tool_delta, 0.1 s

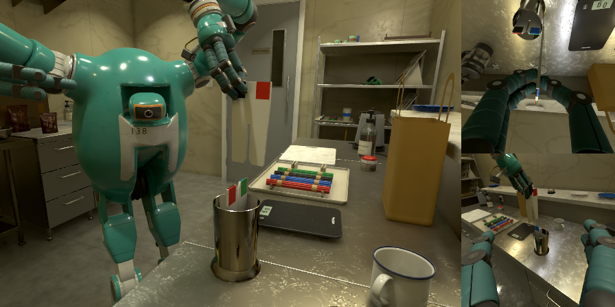R -265 -2 435, 96 15 24, 25 1 -97, 126, tips 0 -75 146, 12 74 147, -12 74 147. L 16 3 556, 40 87 -29, 49 6 87, 0, tips 0 9 145, 12 -7 147, -12 -8 146. Base. Camera 350, 0 23 97, 100 -1 0

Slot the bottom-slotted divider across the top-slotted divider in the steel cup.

R500500500i500500500m500500500 L506465500501499501500t500488494i500510495m500509496 B500500500
